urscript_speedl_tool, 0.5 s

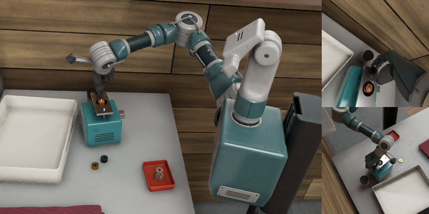R -147 783 1137, 0 100 -2, -8 2 100, 17, tips 14 26 124, 24 59 125, 6 58 124, -10 40 59, -21 40 54. Base. Camera 953, 6 59 80, 99 -11 0

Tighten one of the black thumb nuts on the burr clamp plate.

speedl(in_tool([-0.006, -0.003, 0.000, 0.00, 0.03, 2.06]), a=5)
rq_move(249)
set_thumb([0.000, 0.000, 0.000])
set_index([0.000, 0.000, 0.000])
set_middle([0.000, 0.000, 0.000])
set_ring([-0.002, 0.003, -0.004])
set_little([0.000, 0.001, -0.003])
set_base([0.000, 0.000, 0.000])
